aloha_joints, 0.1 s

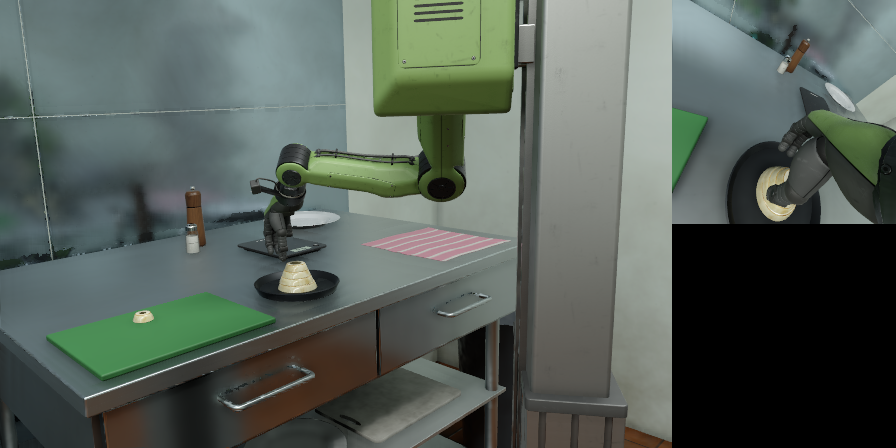R joints -6 34 109 -84 66, 420 -402 97, 0 0 -100, 55 -83 0, 50, tips 15 14 125, 24 79 125, 7 79 126, -10 40 66. Torso joints 913. Base. Camera 0 820 411, 23 -95 -20, -97 -22 -3
[-0.112, 0.585, 1.896, -1.462, 1.149, 0.52, 0.015, 0.014, 0.125, 0.024, 0.079, 0.125, 0.007, 0.079, 0.126, -0.010, 0.040, 0.066, 0.913, 0.000, 0.000, 0.000]

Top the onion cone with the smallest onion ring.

[-0.078, 0.531, 1.881, -1.405, 1.001, 0.52, 0.015, 0.013, 0.125, 0.024, 0.079, 0.125, 0.007, 0.079, 0.126, -0.010, 0.040, 0.066, 0.913, 0.000, 0.000, 0.000]
